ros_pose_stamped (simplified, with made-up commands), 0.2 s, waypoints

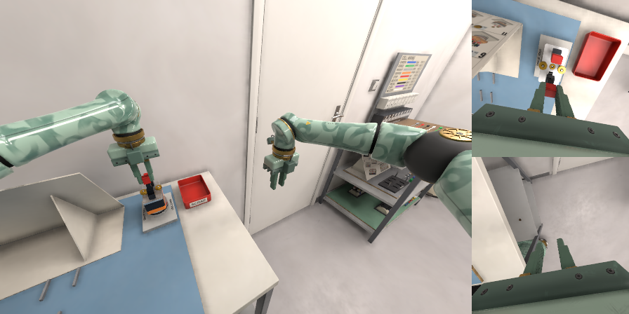R 582 -219 125, 0 0 -100, 36 -93 0, 27. L 592 210 193, 0 0 -100, 35 -94 0, 19. Base. Head -8 31. Camera 175 -12 498, 85 -12 -52, -14 -99 0
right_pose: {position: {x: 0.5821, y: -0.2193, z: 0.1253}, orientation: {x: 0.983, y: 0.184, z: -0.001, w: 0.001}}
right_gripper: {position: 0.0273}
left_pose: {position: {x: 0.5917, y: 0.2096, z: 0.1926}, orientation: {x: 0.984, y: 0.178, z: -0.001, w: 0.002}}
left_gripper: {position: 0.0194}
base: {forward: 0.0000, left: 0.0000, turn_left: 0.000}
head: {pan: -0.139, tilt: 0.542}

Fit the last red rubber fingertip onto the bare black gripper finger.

right_pose: {position: {x: 0.5821, y: -0.2195, z: 0.1252}, orientation: {x: 0.983, y: 0.184, z: -0.001, w: 0.000}}
left_pose: {position: {x: 0.5924, y: 0.2104, z: 0.1908}, orientation: {x: 0.984, y: 0.178, z: 0.001, w: 0.002}}
left_gripper: {position: 0.0093}
